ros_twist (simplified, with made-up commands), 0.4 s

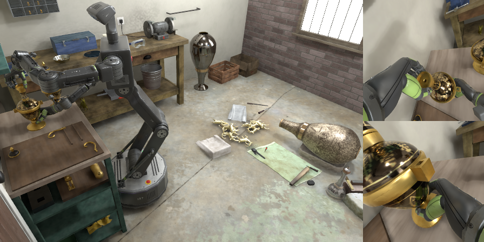R 600 14 840, 65 61 -46, 68 -73 0, 34, tips 16 20 124, 25 68 125, 8 69 124, -10 43 56, -22 42 51. L 598 16 1095, 0 0 -100, -89 46 0, 46, tips 17 -18 124, 20 -78 125, 4 -79 125, -12 -72 121, -28 -73 109. Base. Camera -20 1547 1785, -19 -79 -58, -97 24 0

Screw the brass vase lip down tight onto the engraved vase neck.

right_twist: {linear: {x: 0.000, y: -0.001, z: 0.000}, angular: {x: 0.00, y: 0.00, z: 0.00}}
right_gripper: {position: 0.019}
right_thumb: {thumb_x: 0.000, thumb_y: 0.000, thumb_z: 0.000}
right_index: {index_x: 0.000, index_y: 0.000, index_z: 0.000}
right_middle: {middle_x: 0.000, middle_y: 0.000, middle_z: 0.000}
right_ring: {ring_x: 0.000, ring_y: 0.000, ring_z: 0.000}
right_little: {little_x: 0.000, little_y: 0.000, little_z: 0.000}
left_twist: {linear: {x: 0.000, y: -0.002, z: 0.000}, angular: {x: 0.00, y: -0.01, z: -0.17}}
left_gripper: {position: 0.031}
left_thumb: {thumb_x: -0.008, thumb_y: 0.028, thumb_z: 0.018}
left_index: {index_x: 0.001, index_y: -0.016, index_z: 0.007}
left_middle: {middle_x: 0.000, middle_y: -0.006, middle_z: 0.003}
left_ring: {ring_x: 0.000, ring_y: 0.000, ring_z: 0.000}
left_little: {little_x: 0.000, little_y: 0.000, little_z: 0.000}
cmd_vel: {linear: {x: 0.000, y: 0.000}, angular: {z: 0.000}}
